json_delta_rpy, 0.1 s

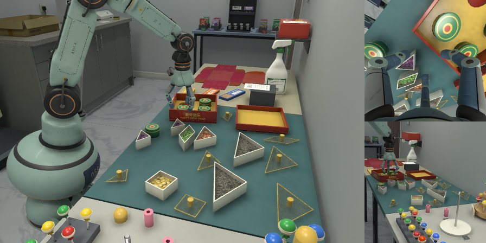R 371 174 91, 1 1 -100, 97 23 1, 71, tips 0 -44 146, 38 22 146, -38 22 147. Base. Camera 492 -881 537, -10 89 -44, 99 12 0

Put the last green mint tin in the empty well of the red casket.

{"arm": {"position": {"x": -20.3, "y": -19.4, "z": -0.1}, "rotation": {"roll": 0.1, "pitch": 0.0, "yaw": -0.4}}}
